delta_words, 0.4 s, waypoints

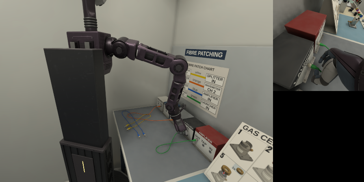R 317 527 689, 35 85 39, 19 34 -92, 13, tips 14 21 90, 14 57 91, 5 36 62, -8 34 56, -18 33 50. Base. Camera 576, 0 34 94, 100 -1 0

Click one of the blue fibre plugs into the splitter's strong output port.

R left 79 up 27 near 19 tipnear 2 cw 6 tipright 1 open 1t500500500i500500500m500500500r500500500l500500500 B500500500
